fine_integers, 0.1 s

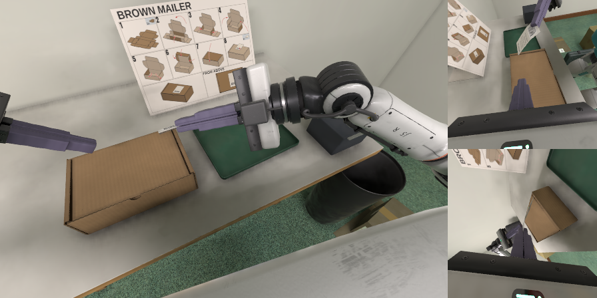R 409 -19 982, 36 86 -36, -58 -10 -81, 0. L 450 179 938, 11 -70 -71, -99 -15 0, 0. Base. Head -16 52. Camera 142 -21 1234, 59 -17 -79, -27 -96 0
40916,-1902,98242,-17425,8546,808,9,44979,17862,93765,19062,-16422,7910,0,0,0,0,-2783,9065

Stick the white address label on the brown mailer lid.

41826,3459,98155,-17422,8824,988,0,44962,17866,93778,19046,-16414,7923,0,-3,6,-2,-2787,9063
